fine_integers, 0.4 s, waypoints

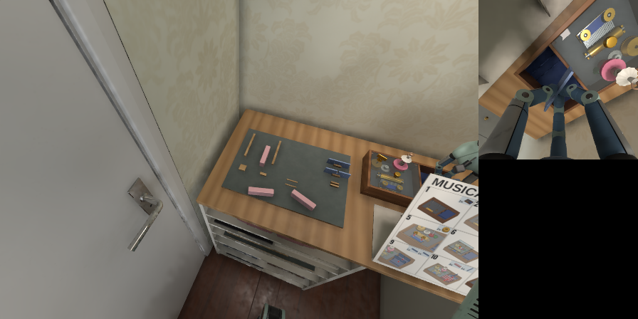R 584 -236 111, -3 1 -100, 94 33 -3, 1, tips 0 -9 147, 6 6 146, -7 5 145. Base. Camera 40 235 699, 54 21 -82, 36 -93 0
58378,-23612,11123,-17931,-25367,109,133,0,-918,14673,591,551,14628,-683,543,14549,0,0,0

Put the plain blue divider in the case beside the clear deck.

58524,-24930,9755,-17778,-25539,196,0,0,512,13914,-894,-555,13535,680,-441,13570,9,20,0
